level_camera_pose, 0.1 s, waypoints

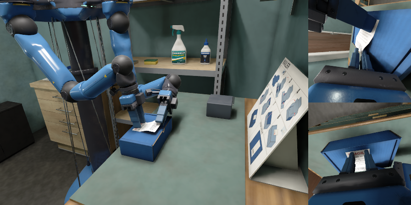R -75 350 636, 19 98 -8, 38 0 93, 30. L 4 345 628, -30 43 -85, 15 90 40, 10. Base. Camera 1320, -2 39 92, 100 5 0
R481588409519598492538500593030 L501586407470543415515590540010 B500500500

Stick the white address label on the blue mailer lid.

R481589409519598492538500593030 L501586407470543415515590540015
